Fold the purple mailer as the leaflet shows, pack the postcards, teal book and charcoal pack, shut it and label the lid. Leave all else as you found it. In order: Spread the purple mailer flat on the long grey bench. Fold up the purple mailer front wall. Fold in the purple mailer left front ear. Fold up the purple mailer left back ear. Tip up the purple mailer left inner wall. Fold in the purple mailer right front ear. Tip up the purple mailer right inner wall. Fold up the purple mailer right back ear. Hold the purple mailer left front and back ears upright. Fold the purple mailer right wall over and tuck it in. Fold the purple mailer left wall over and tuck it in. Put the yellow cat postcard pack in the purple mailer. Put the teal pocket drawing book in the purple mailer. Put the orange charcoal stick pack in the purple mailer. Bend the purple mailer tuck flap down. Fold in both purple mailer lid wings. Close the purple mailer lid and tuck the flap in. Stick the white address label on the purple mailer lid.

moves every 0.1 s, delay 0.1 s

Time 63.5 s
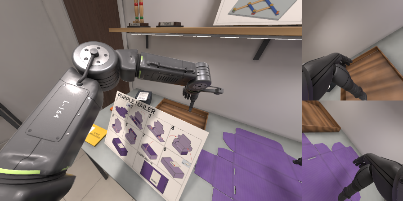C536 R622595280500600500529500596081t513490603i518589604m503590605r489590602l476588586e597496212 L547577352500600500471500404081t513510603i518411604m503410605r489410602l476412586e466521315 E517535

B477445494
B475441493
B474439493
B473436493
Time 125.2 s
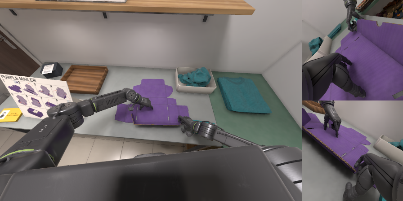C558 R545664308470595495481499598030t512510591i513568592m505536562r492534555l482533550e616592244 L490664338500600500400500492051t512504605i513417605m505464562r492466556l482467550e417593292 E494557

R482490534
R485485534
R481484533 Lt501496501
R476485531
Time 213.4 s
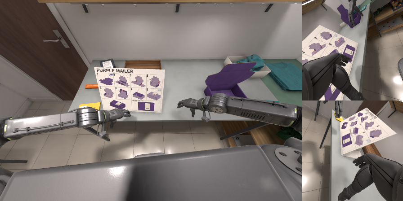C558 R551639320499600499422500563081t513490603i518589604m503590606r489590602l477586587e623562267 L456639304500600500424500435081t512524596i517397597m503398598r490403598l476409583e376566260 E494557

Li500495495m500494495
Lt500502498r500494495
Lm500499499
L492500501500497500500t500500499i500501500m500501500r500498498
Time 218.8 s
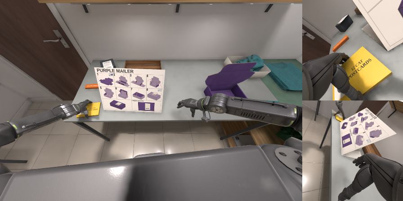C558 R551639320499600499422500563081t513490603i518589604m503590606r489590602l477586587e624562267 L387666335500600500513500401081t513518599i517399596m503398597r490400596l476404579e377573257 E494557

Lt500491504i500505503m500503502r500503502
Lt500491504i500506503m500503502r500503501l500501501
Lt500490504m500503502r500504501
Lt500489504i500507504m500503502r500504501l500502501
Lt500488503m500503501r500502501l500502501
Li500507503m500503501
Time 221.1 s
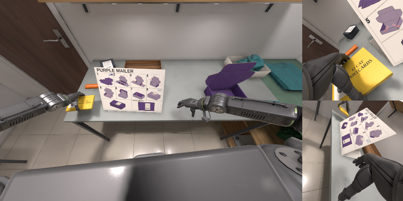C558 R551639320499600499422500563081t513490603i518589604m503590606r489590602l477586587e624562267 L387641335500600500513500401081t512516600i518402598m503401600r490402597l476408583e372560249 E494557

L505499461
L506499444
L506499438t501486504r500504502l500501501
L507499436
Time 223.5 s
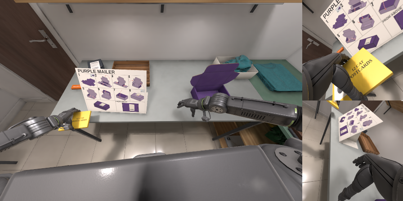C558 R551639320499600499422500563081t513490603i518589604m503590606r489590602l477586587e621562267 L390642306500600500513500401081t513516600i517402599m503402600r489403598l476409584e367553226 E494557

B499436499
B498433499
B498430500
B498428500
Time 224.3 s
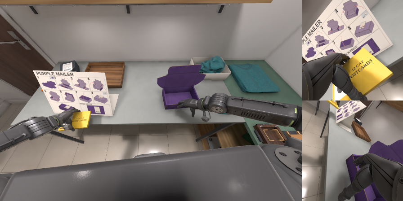C558 R551639320499600499422500563081t513490603i518589604m503590606r489590602l477586587e620562267 L390641306500600500513500401081t512516600i517401599m504401600r490402598l476409584e366553226 E494557

Lt500485504r500507503 B498433500
B498435500
B499439499
B499443499
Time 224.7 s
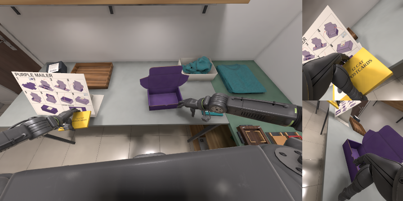C558 R551639320499600499422500563081t513490603i518589604m503590606r489590602l477586587e620562267 L390641306500600500513500401081t513516600i517401599m504402600r490402598l476409584e366553226 E494557

B499448499
B499453500
B499459500
B499465500
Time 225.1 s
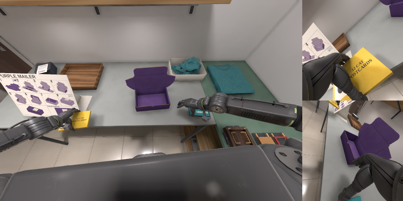C558 R551639320499600499422500563081t513490603i518589604m503590606r489590602l477586587e621562267 L390641306500600500513500401081t513516600i517401599m504402600r490403598l476409584e367553226 E494557

B499472500
Lt499484504i500506502m499502500r501507503 B499479500
B500486500
B500493500
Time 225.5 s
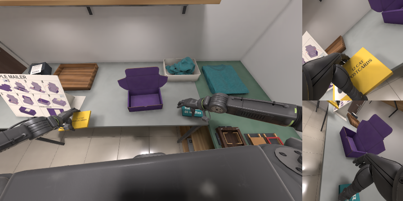C558 R551639320499600499422500563081t513490603i518589604m503590606r489590602l477586587e622562267 L390641306500600500513500401081t513515600i517401598m503401599r490402599l476409584e368553226 E494557

Lt499485504r501509503
hold
hold
hold
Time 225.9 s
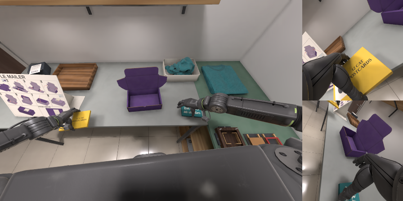C558 R551639320499600499422500563081t513490603i518589604m503590606r489590602l477586587e624562267 L390641306500600500513500401081t513515600i517401598m503401599r490403599l476409584e370553226 E494557

hold
L522498508501500499500
L543498516501500497500
L560497524502501496500
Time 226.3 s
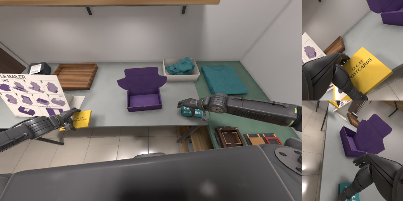C558 R551639321499600499422500563081t513490603i518589604m503590606r489590602l477586587e624562267 L393641307501600500513500401081t513515600i517401598m503401599r490403599l476409584e370553227 E494557

L567497526502501496500t497485504m501503501r501508503
L569497527503501496500
L570497527503501496500
L570497526503501495500e513523555
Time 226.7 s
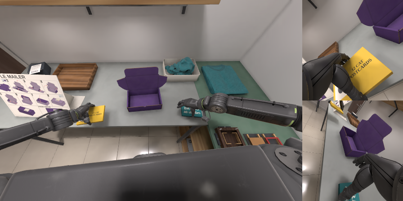C558 R551639320499600499422500563081t513490603i518589604m503590606r489590602l477586587e624562267 L413641315505600502512502401081t513516600i517401598m504402599r490402599l476409584e370559239 E494557

L570496527503501495500
L569496527503501495500
L569496527503501496500
L569497527503501496500
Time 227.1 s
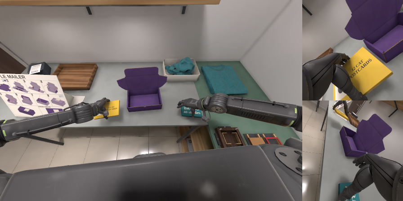C558 R551639320499600499422500563081t513490603i518589604m503590606r489590602l477586587e624562267 L435640324510599505512504401081t512516600i517401598m504402599r490402599l476409584e375567256 E494557

L570497526503501496500e537522556
L570497526503501495500
L569497526502501495500
L569496527502501495500t499484504m500502501r500508503
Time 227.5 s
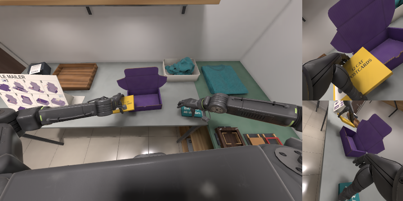C558 R551639320499600499422500563081t513490603i518589604m503590606r489590602l477586587e624562267 L457640333514599508511506401081t512516600i517401598m504402599r490402599l476409584e385575274 E494557

L569496527503501496500e551518543
L569496527503501496500e554516539
L565497525503500496500e553513534
L548497517
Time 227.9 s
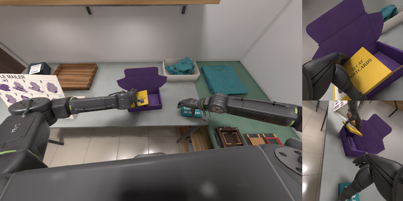C558 R551639320499600499422500563081t513490603i518589604m503590606r489590602l477586587e623562267 L478639342519598510510508401081t512515600i517401598m503401600r490402599l476409584e400581288 E494557

L527498509
hold
hold
hold
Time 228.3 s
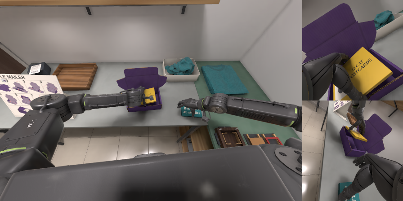C558 R551639320499600499422500563081t513490603i518589604m503590606r489590602l477586587e623562266 L488639346521597511511509401081t512515600i517401598m503401600r489402599l476409584e410583293 E494557

hold
hold
hold
L498499499
L497499498
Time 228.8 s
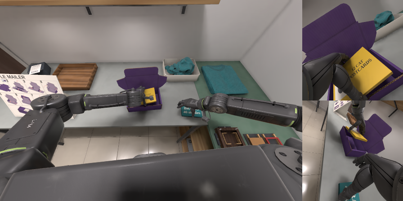C558 R551639320499600499422500563081t513490603i518589604m503590606r489590602l477586587e623562266 L488639346521597511511509401081t512515600i517401598m503401600r489402599l476409584e410583293 E494557

hold
hold
L499499499
hold
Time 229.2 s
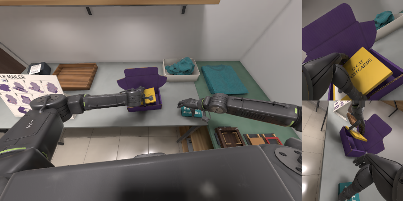C558 R551639320499600499422500563081t513490603i518589604m503590606r489590602l477586587e623562267 L488639346521597511511509401081t512515600i517401598m503401600r489402599l476409584e410583293 E494557

hold
L499508507498500503500
L499518515497500506500
L499528519495500510500
L499533518494500512500
L500536512495500511500e528507509
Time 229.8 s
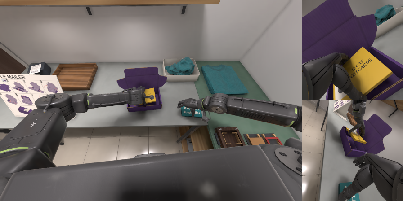C558 R551639320499600499422500563081t513490603i518589604m503590606r489590602l477586587e623562267 L487643349516598508510506401081t512515600i517401598m503401600r489402599l476409584e414584295 E494557

L500537507495500510500
L500538502496500509500
L500537500497500507500
L500531499498500505500
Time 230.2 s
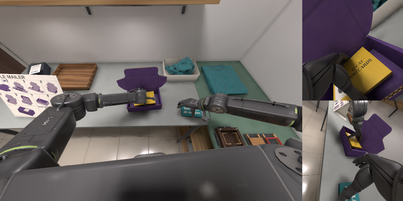C558 R551639320499600499422500563081t513490603i518589604m503590606r489590602l477586587e623562266 L487655352504600502510501400081t512515600i517401598m503401600r489402599l476409584e422587297 E494557

L499522499
L499512499
hold
hold
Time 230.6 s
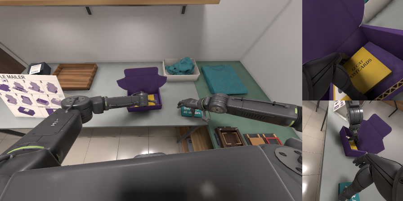C558 R551639320499600499422500563081t513490603i518589604m503590606r489590602l477586587e623562266 L487664352500600500510500400081t513515600i517401598m503401600r489402599l476409584e427590296 E494557

hold
Lt500488503i500505502m499502500r501505502
Lt500496501i500502501m500501500r500502501
Lt500501500i500499500m500499500r500499500
Lt499502499i500499499m500498499r500499499l500499499
Lt498502499i500498498m500498498r500498499l500498498
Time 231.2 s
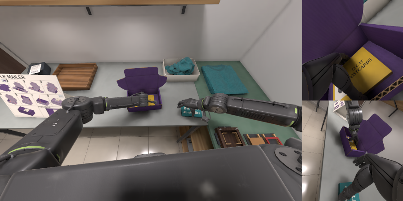C558 R551639320499600499422500563081t513490603i518589604m503590606r489590602l477586587e623562267 L487665352500600500510500400081t513516600i517400598m503401599r490401598l476409584e427591296 E494557

Lt501502499m500498498r500499499l500497498
Lt500501500r500499499l500498499
Li500500501m500498499l500498498
L499498500i500502502m500498499l500498499
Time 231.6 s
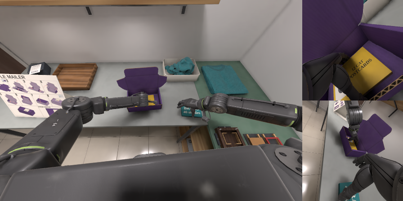C558 R551639320499600499422500563081t513490603i518589604m503590606r489590602l477586587e623562267 L487665352500600500510500400081t513519599i517398596m503400598r489400597l476408583e427591296 E494557

L499492501m500498499
L499484501m501497499e497491505
L499470500502500497500e487486504
L498459498504500494500i500501500e479483503
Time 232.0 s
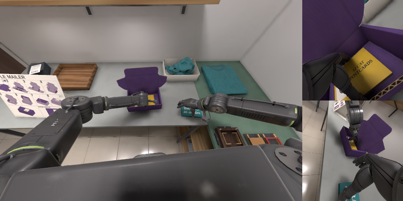C558 R551639320499600499422500563081t513490603i518589604m503590606r489590602l477586587e623562267 L487663353500600500510500400081t512519599i517400597m503399597r489399597l476406582e426590297 E494557

L498451496506500489500e470482499
L498449492507500486500
L499452482507501485500t499502498i500499500m499502501r500497498l500497497
L500459473506501486500t499503497r500498498l500494495
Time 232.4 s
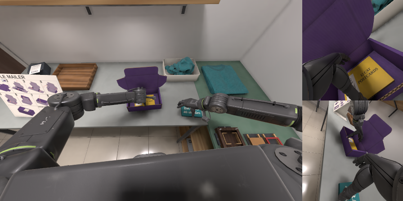C558 R551639320499600499422500563081t513490603i518589604m503590606r489590602l477586587e623562266 L487649352509599505510504401081t512519599i517401598m504396597r489399597l476406582e418584297 E494557

L500472475t500503498
Ll500497498
L500494492501500498500i500499499
hold
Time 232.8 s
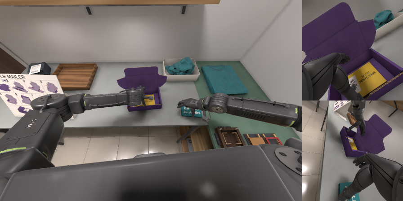C558 R551639320499600499422500563081t513490603i518589604m503590606r489590602l477586587e624562267 L488639346520597510510509401081t512522597i517400598m503398598r489397595l476401577e410583294 E494557

hold
L499500499
hold
Rt500497499i500503499m500501499
Rt500490496i500511495m500507496r500504498l500502499
Rt500484491i500519488m500514491r500510494l499508495
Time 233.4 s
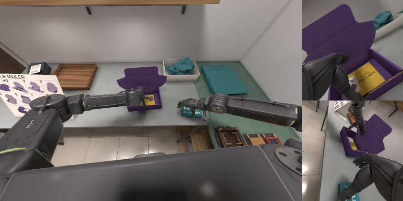C558 R551639320499600499422500563081t513489603i518590604m503590605r489590602l477586587e623562267 L488638345521597511510509401081t512522597i517399597m503398598r489397595l476402578e410583293 E494557

Rt499483488i500516488m500516489r500517489l499513490
Rt498488490i500511491m500511492l499514488
Rt498494493i500506493m500509493l498512488
Rt499498497i500503497r500506495
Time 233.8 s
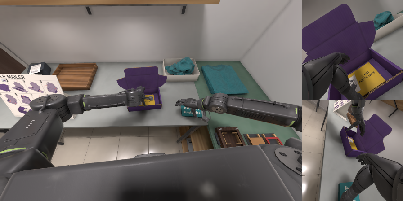C558 R551639320499600499422500563081t512471592i518607593m503606595r489605593l476597578e623562267 L488638345521597511510509401081t512522597i517399597m503398598r489397595l476402578e410583293 E494557

Rr500504496l499504496
R500499499500501500500t502502502i500495504m500496503r500495503l501496504 L496499497
R504500502500508500500t502504504i500493505m500494504r500494504l502496505 L480498488501502500500e481494490
R509501506500515500500i500493505m500494504r500495504 L462497478502503501500e463491478
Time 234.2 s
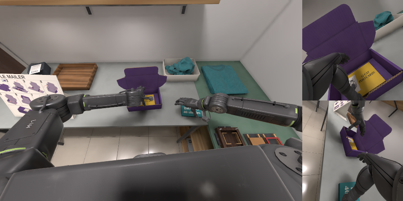C558 R551639320499600499423500563081t511469590i518610591m503610592r489609589l474604572e623562266 L488638345521597511510509401081t512522597i517399597m503398598r489397595l476402578e410583293 E494557

R513502509501521500500t501504503m500496503r500498502l501498502 L447496470503504501500e450487467
R515502509501524499500i500498502 L440496466504505501500e445485459
R516503510501525499500t500502502r500499501 L438496465504505501500
R517503510500525499500 L438496465503505501500
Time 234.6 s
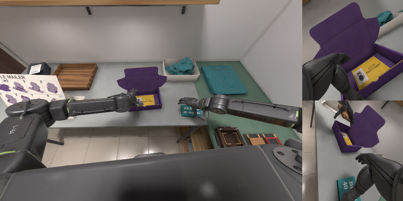C558 R555640323499600499436500577081t513474594i518603596m503604596r489604594l476600576e624562265 L474638338520597513506512401081t512522597i517399597m503398598r489397595l476402578e397580284 E494557

R517503511500525500500t500502501i500497501m500498501 L439496465503505502500
R517503511500526500500t500501501i500499500m500499501 L439496464503505502500
R517502510501526500500 L438496464503505502500
R517502510501526499500 L438496464504505502500
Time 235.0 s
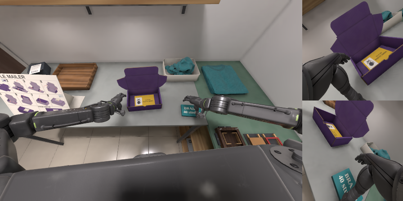C558 R560640326499600499459500591081t513476595i518601597m503602597r489603594l476599576e624563265 L455636327520597516501516401081t512522597i517399597m503398598r489397595l476402578e381574267 E494557

R517502510501525499500 L438495464504505502500
R517503510500525499500i500501500 L441496466503505502500
R517503510500525500500 L457497475502504501500
R516503510500524500500
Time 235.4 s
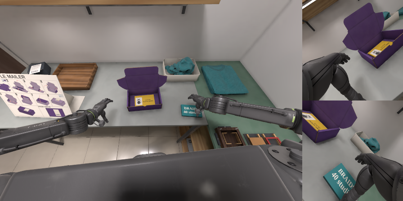C558 R566641330500600500486500599081t513476596i518602596m503602598r489603594l476599576e624564266 L436635317519596519495520402081t512522597i517399597m503398598r489397595l476402578e371565245 E494557

R512502508501518500500 L490499494
hold
hold
R501500499500501499500
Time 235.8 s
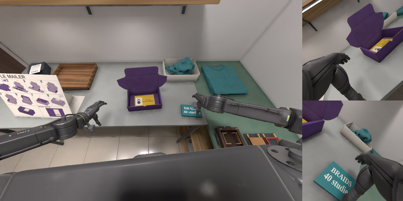C558 R570642333499600500507500600081t513476596i518602596m503602598r489603594l476599576e623566267 L429635313519596519493521402081t512522597i517399597m503398598r489397595l476402578e370561239 E494557

hold
hold
hold
hold
R500499499 L501500500
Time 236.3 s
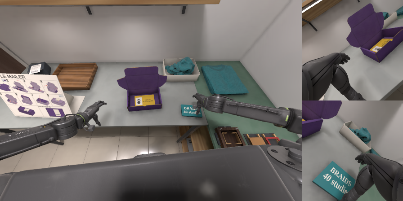C558 R570642333500600500508500600081t513476596i518602596m503602598r489603594l476599576e623566268 L429635313519596519493521402081t512522597i517399597m503398598r489397595l476402578e370561238 E494557

hold
hold
hold
R501514499
R501529499
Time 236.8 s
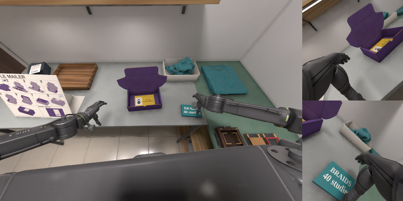C558 R570642333500600500508500600081t513476596i518602596m503602598r489603594l476599576e623566267 L430635314519596519493521402081t512522597i517399597m503398598r489397595l476402578e370561239 E494557

R502541499
R502545500500499500500
R502545499e490521509
R501543498e489520510
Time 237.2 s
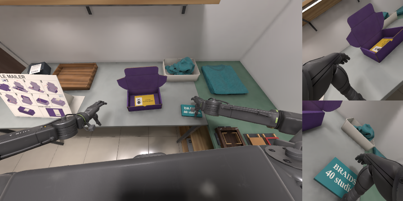C558 R571653333500600500508500600081t513476596i518602596m503602598r489603594l476599576e621571269 L430635314519596519493521402081t512522597i517399597m503398598r489397595l476402578e370561239 E494557

R500533499e491516508
R500522499t500502501i500495503m500497502r500497502l500499502
Rt500509505i500493505m500491506r500491506l500494506
Rt500511506i500493504m500489506r500489507l500490508
